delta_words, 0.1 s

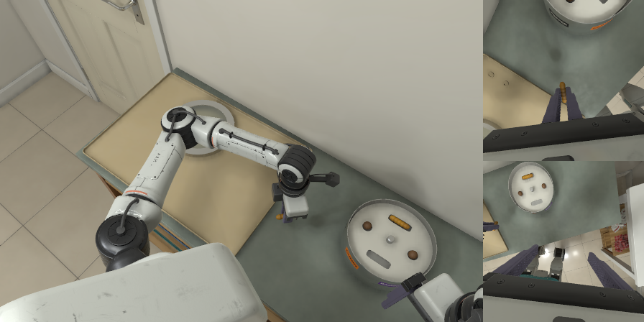R 261 653 63, 0 100 0, 46 0 -89, 128. L 93 901 391, -1 100 0, 12 0 -99, 13. Base. Camera 1808, -2 85 53, 100 3 0

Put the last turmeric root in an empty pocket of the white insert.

R right 0 tipaway 0 L right 57 up 5 near 27 cw 11 close 13 B500500500
